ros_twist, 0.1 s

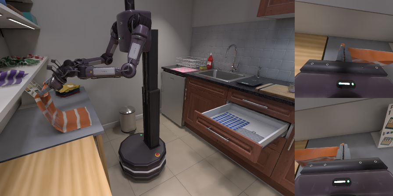R 702 -168 1063, 85 1 -53, -1 -100 -3, 2. L 703 115 1064, 85 -3 -53, -1 -100 4, 2. Base. Camera 520 1111 1356, -43 -81 -39, -88 48 -2

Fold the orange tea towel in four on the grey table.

right_twist: {linear: {x: 0.089, y: 0.000, z: -0.098}, angular: {x: 0.04, y: -0.11, z: 0.00}}
right_gripper: {position: 0.000}
left_twist: {linear: {x: 0.087, y: 0.000, z: -0.095}, angular: {x: 0.04, y: -0.16, z: 0.00}}
left_gripper: {position: 0.001}
cmd_vel: {linear: {x: 0.000, y: 0.000}, angular: {z: 0.00}}
